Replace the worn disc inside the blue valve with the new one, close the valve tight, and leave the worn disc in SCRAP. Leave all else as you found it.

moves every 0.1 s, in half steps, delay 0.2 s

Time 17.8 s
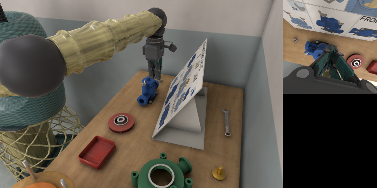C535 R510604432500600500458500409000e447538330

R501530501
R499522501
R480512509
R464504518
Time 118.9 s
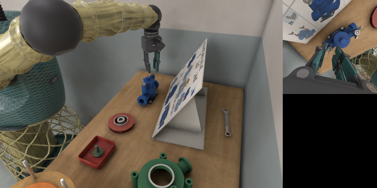C535 R507604455500600500404500472026e453526350

R433432530499460501500
R437438529499464501523
R454454523500472500500
R471472514501482501500
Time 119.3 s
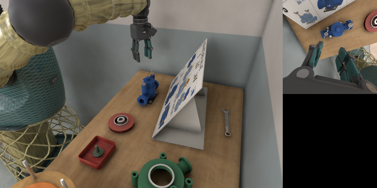C535 R495591461501600500414501448049e449520350

R486486506500492503500
hold
hold
hold
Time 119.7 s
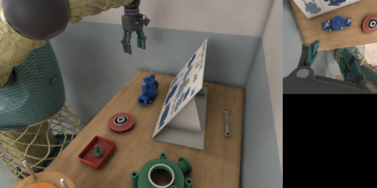C535 R488584464500600500423500437069e448518351

hold
hold
hold
hold
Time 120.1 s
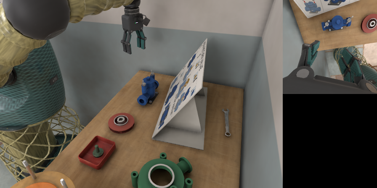C535 R488584464500600500423500437069e448518351

hold
hold
hold
hold
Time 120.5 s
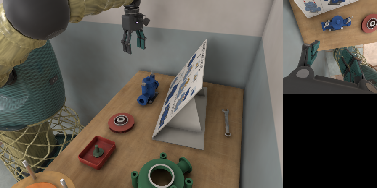C535 R488584464500600500423500437069e448518351

done
